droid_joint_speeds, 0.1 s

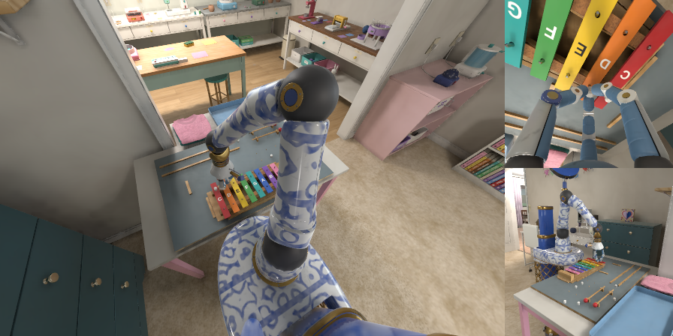R joints 42 25 55 128 -31 39 -54, 411 44 85, 3 3 -100, 1 100 3, 8, tips 0 -10 146, 11 7 146, -11 6 146. Torso joints 464. Base. Camera 6 117 720, 53 -27 -80, -46 -89 0

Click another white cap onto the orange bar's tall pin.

[0.02, 0.03, -0.02, 0.03, -0.02, -0.07, -0.01, 1.00, 0.000, 0.000, 0.000, 0.000, 0.000, 0.000, 0.000, 0.000, 0.000, 0.000, 0.000, 0.000, 0.00]
